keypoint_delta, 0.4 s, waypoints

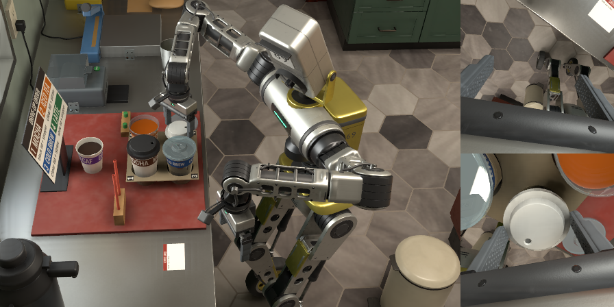R -125 1338 1480, -1 100 0, -76 0 65, 84. L 40 1209 950, 0 100 0, -40 0 92, 110. Base. Camera 1461, 2 70 71, 100 -3 0

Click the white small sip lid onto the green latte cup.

R500479518505500497498500503 L500500500 B500500500
